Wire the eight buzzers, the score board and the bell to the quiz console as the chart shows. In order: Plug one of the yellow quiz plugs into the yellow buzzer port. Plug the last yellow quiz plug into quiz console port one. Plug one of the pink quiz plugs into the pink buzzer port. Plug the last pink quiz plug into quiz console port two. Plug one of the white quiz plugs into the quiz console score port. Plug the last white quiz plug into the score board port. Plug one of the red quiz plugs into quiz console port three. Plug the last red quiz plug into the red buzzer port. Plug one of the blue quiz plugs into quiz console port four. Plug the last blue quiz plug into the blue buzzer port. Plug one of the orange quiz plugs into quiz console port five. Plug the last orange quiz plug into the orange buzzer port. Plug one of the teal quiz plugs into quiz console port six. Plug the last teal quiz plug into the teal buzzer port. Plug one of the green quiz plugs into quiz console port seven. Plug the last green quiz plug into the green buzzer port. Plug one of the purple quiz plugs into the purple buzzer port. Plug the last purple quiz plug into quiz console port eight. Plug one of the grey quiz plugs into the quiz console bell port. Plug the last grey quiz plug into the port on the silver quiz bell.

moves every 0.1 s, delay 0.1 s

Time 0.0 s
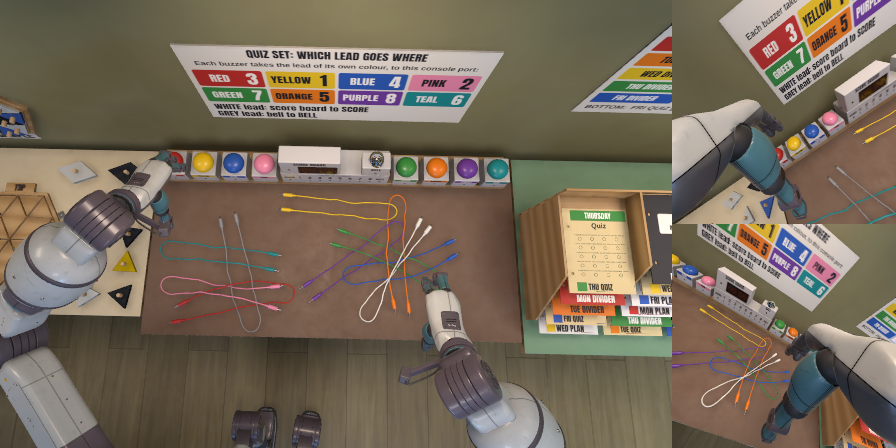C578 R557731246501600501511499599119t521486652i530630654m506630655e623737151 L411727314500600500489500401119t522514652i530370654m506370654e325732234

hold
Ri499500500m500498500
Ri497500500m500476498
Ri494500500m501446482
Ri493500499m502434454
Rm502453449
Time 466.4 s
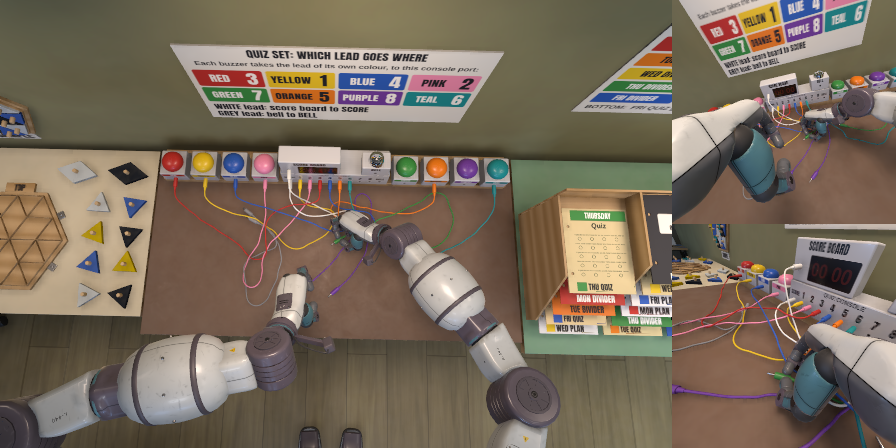C578 R508804302462590477448500586000t524546633i527571635m509556579e603726202 L491743256529596500521493402010t524464633i526420635m509445593e369687197

R504478501t501504499i501495498
R508473504t501504498
R511473505
R512476506
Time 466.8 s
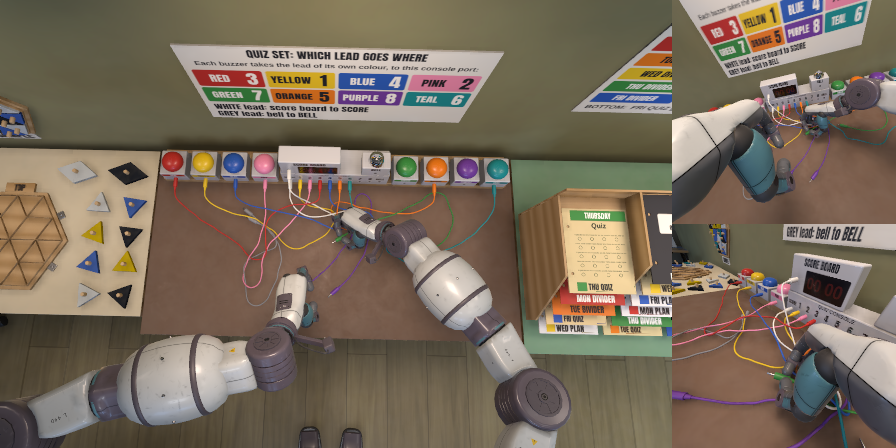C578 R510795303462590478448500586000t524546633i527571636m509556578e606720202 L491743255529596500521493402010t524464633i526420635m509445593e369687197

R510482505
R505490503
hold
hold
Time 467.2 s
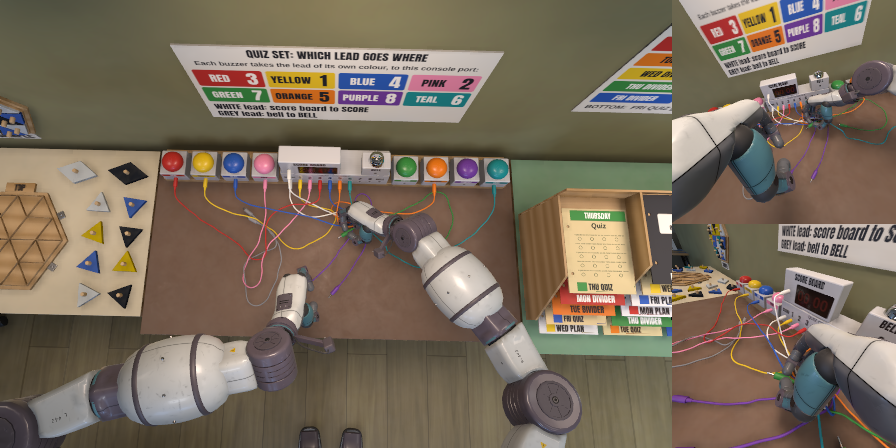C578 R514789305462590477448500586000t524546633i527571636m509556578e608718202 L491743255529596500521493402010t524464633i526420635m509445593e369687197

hold
R500500500t500507497i501493496m500500501
Rt501509496i502491495
hold
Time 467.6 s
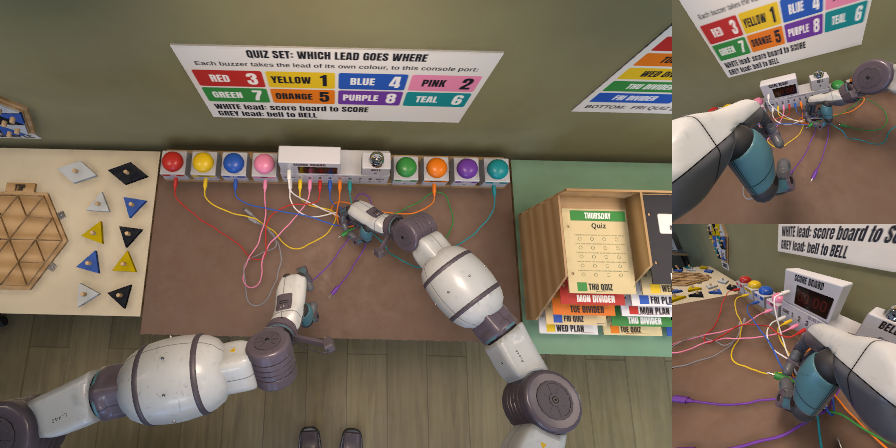C578 R514789305462590477448500586000t524546633i527571636m509556579e608718202 L491743255529596500521493402010t524464633i526420635m509445593e369687197

Rt501510496
hold
Ri501490495
hold
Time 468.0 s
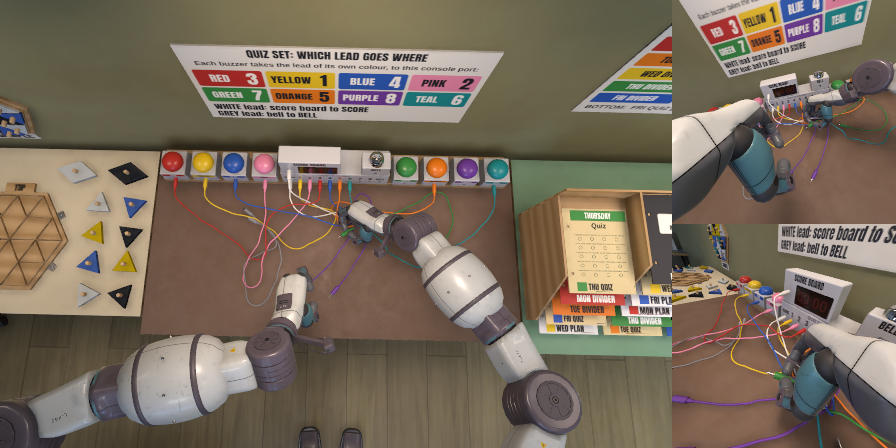C578 R514789305462590477448500586000t524546633i527571636m509556579e608718202 L491743255529596500521493402010t524464633i526420635m509445593e369687197

L498503504499499500500
L494508511496496500500
L488516520493494500500
L482523530491491499500
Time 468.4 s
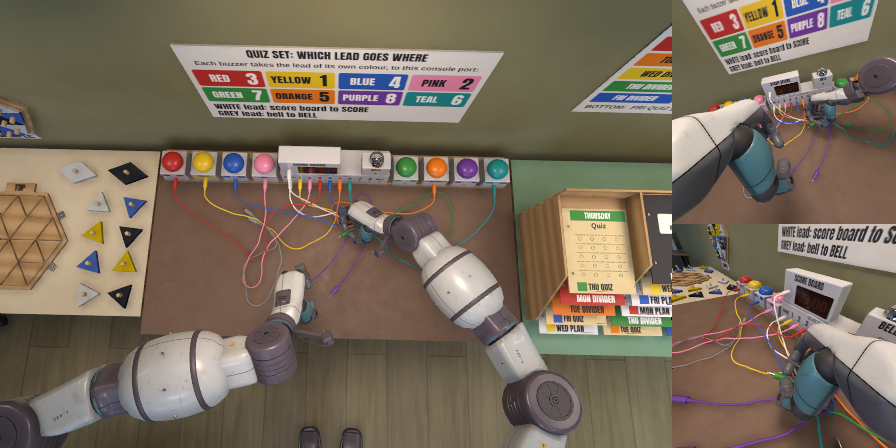C578 R514789305462590477448500586000t524546634i527571636m509556579e608718202 L489746259529596496525488404010t524464633i526420635m509445593e370688198

R495501497500502500500 L478528536490490498500e504508502
R485500492500505500500 L477530539489489498500e506509504
R474500484500508500500e506486501 L476530539489489498500e507509505
R466500478500510499500t501510495i502489494 L476530538489488497500e509512506
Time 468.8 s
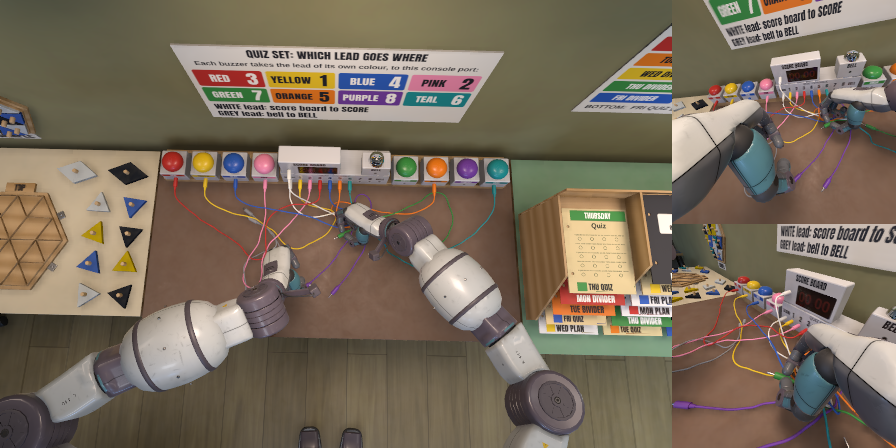C578 R507789301461590480455500589000t524546634i527571636m509556579e609715202 L479760276534593484540471413010t524464633i526420635m509445593e372692199

R463499477500512499500t502512493i503487492 L475529539490488497500e510512506
R464499480499514499500t502514492i503485491e497492504 L476530538490489496500e512514507
R472499486497516499500t502516491i503484490e495506501 L475530539490489496500e514514507
R482498493495518499500t503518490i504482489 L476531539490488495500e516515509
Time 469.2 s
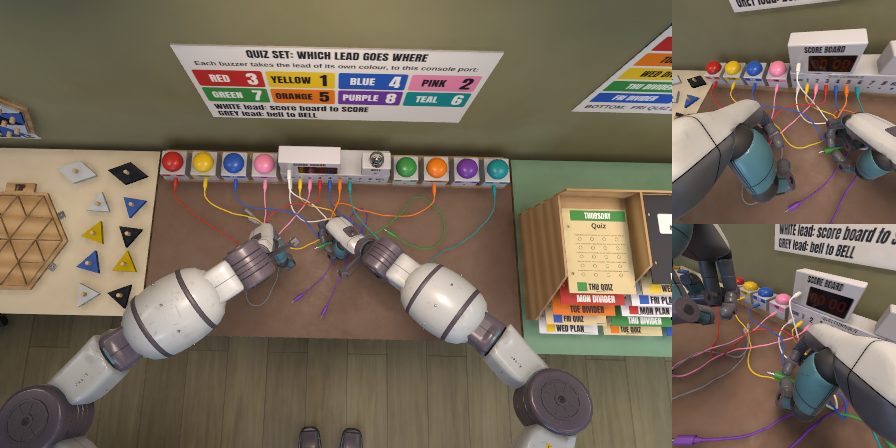C578 R494789293459590485471502596000t524546633i528571636m509556579e609711203 L471770289541588477549457424010t524464633i526420635m509445593e377697202

R492495501494518499500t503520488i503480487 L477530538491489495500
R499495506493518499500 L477529536492489495500
R503495509493518499500i504480487 L480525530493491496500
R507495511492518499500 L485518522495493497500
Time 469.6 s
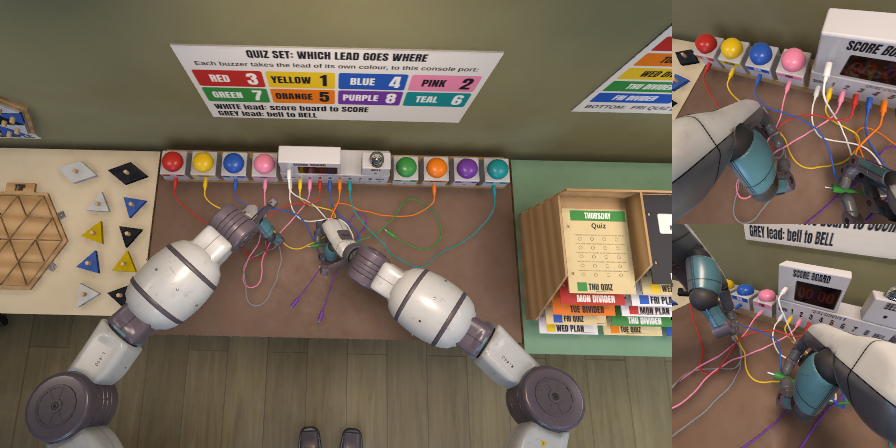C578 R493787295456589488496512599000t524547633i528571636m509556579e606712205 L462781303551581472555444438010t524464633i526420635m509445593e385704206

R510495513491518500500 L492511513497496498500
R512494514491518500500e492494506 L497504506
R512495514492518501500e492494505
R512495514492519501500e493495505
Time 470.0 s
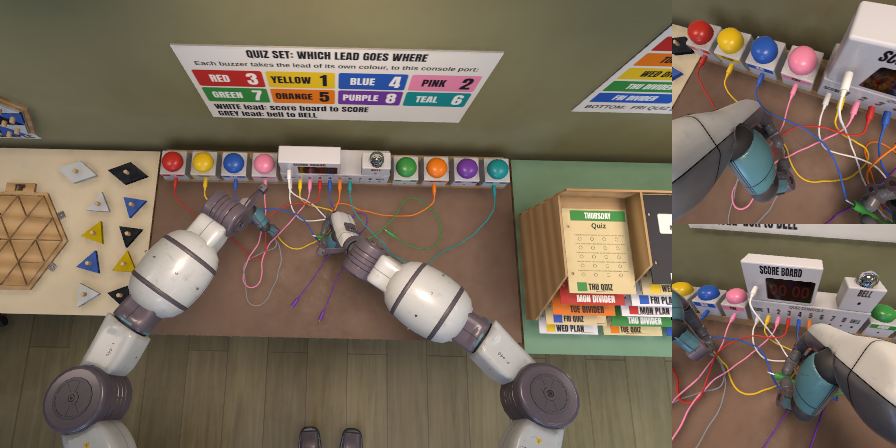C578 R498784302451587489523525594000t524546633i528571636m509556579e603711206 L460784307554579472556441442010t524464633i526420635m509445593e388706207

R512496513492519502500e493497504
R512497512492518503500
R513496513492518503500
R513498512492518503500t504518490i504482488m500500499
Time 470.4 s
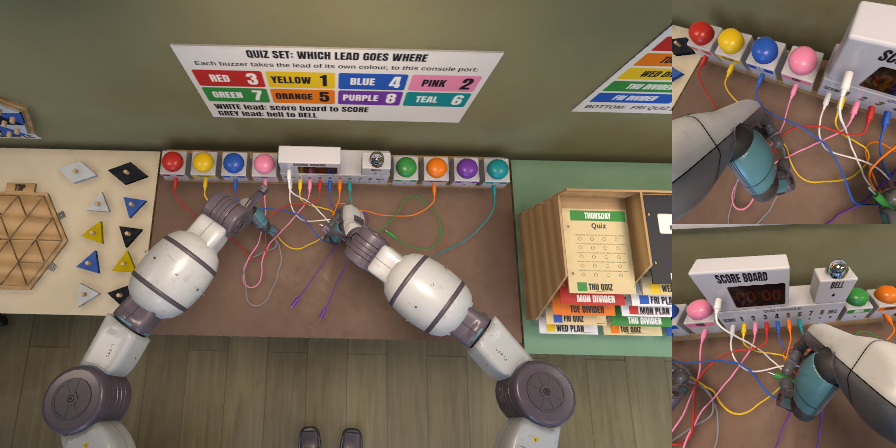C578 R503783307445583492545538581000t524546633i527571636m509556579e601710208 L460784307554580472557442442010t524464633i526420635m509445593e387706207

R512500511493518504500t504519489i504481487 L500501499
R512499511494518505500t504520488
R512501509493518505500i504480487e498501501
R513501509494518506500e498500501
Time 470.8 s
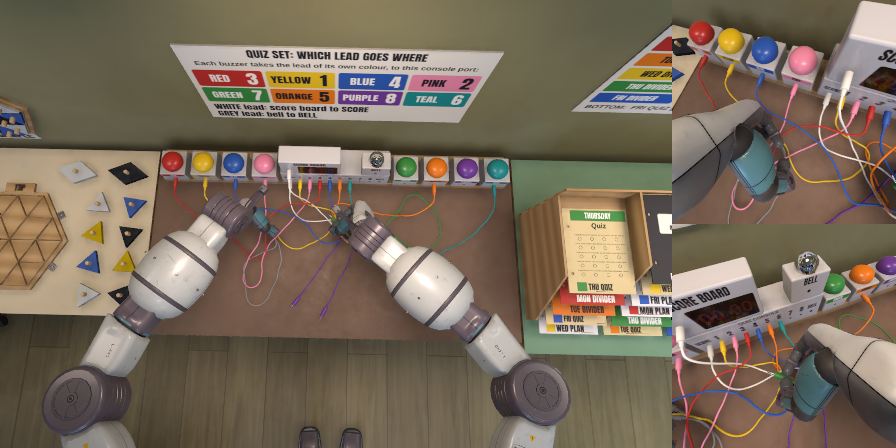C578 R506783311439579498559547566000t524546633i527571636m509556578e599711208 L460784307554580472557442442010t524464633i526420635m509445593e387706207

R513502509494518506500e499502500
R513502508495519506500e500504499
R512505506495519506500t503518490i502482488e501507498
R513505507496518507500t504520489i503480487e502507497
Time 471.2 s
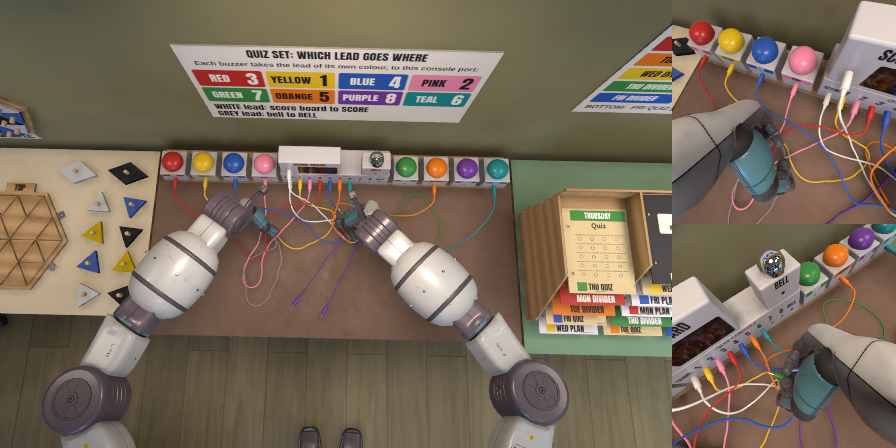C578 R512784315432572510569559542000t524547633i529571636m509556578e599713208 L460784307554580472557442442010t524464633i526420635m509445593e387706207

R513504507496518508500t503518490i502481488e503506497
R513506506496518508500t503515492i502484490
R512506505497518508500t504517490i503483489
R512505506498518508500t504519489i504481488
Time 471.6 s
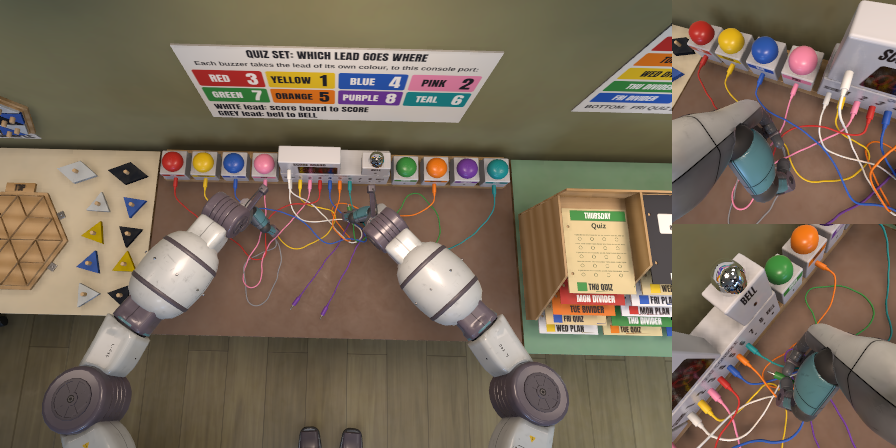C578 R517786318428565524570569521000t524546634i527571636m509556578e601716206 L460784307554580472557442442010t524464633i526420635m509445593e387706207

R511506507498518508500t504517490i504483489
R510507508499517508500t503513492i503486491
R509509513499515507500t503510495i502489494m500501499
R507510521500513506500t503512493i503487492e488506503
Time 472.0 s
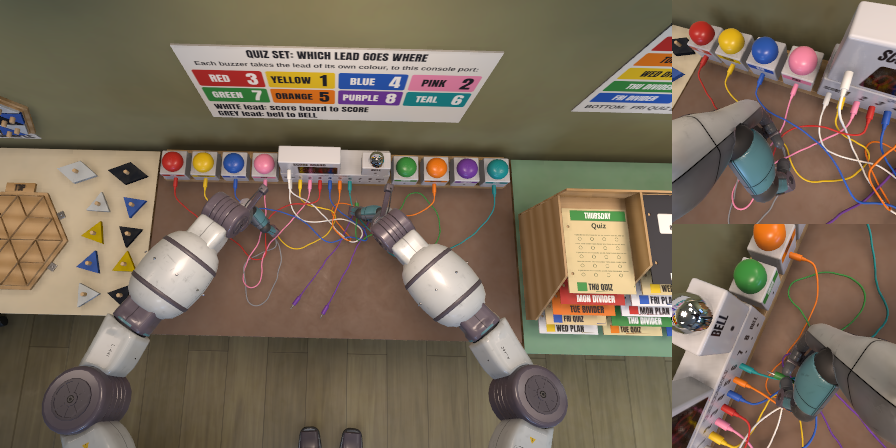C578 R521788324429558539564576504000t524546634i527571636m509556578e601720204 L460784307554580472557442442010t524464633i526420635m509445593e387706207

R503511525500510505500t502509495i502490494e481504507
R501511523501507503500t502511494i502489493m500500501
R501509517500504502500t502513493i502487492
Rt503516492i503485491m500499501
